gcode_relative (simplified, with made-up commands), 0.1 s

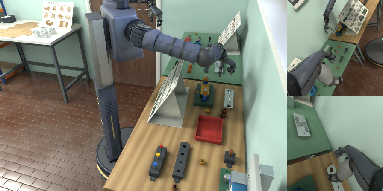R 630 -235 920, 0 0 -100, 100 0 0, 66, tips 15 6 125, 24 87 125, 6 87 125, -10 40 66, -21 39 60. L 417 399 1094, 0 0 -100, -33 94 0, 57, tips 15 -11 124, 24 -82 125, 6 -83 126, -10 -40 66, -21 -40 59. Base. Camera -314 -1292 1672, 28 78 -56, 93 -36 -4

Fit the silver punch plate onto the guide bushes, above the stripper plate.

T1 G91 G1 X-2.7 Y-12.1 Z-1.2 A0.1 B0.0 C-4.0 S66.1
T2 G91 G1 X0.0 Y0.0 Z0.0 A0.0 B0.0 C0.0 S56.4
